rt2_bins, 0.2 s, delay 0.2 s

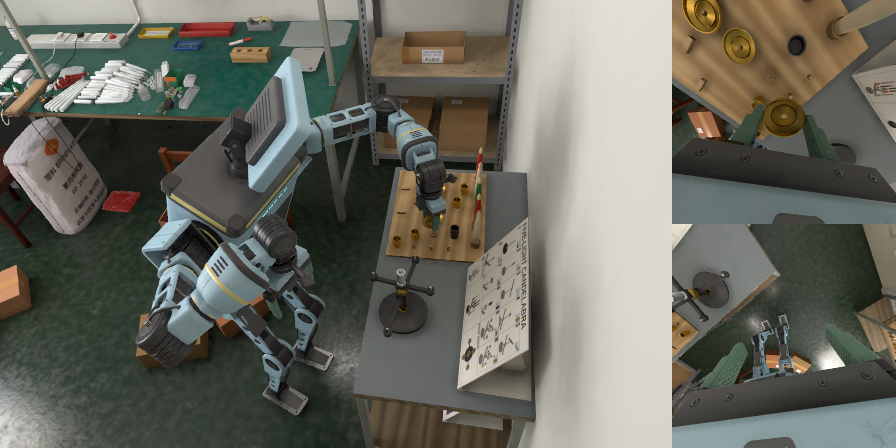R 390 -246 414, 0 0 -100, -10 -99 0, 110. L 490 327 134, 0 0 -100, 76 -65 0, 55. Base. Camera 950 -772 1445, -41 54 -73, 86 49 -12

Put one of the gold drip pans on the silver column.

0 128 128 128 128 128 128 0 134 99 148 128 128 117 159 128 128 128
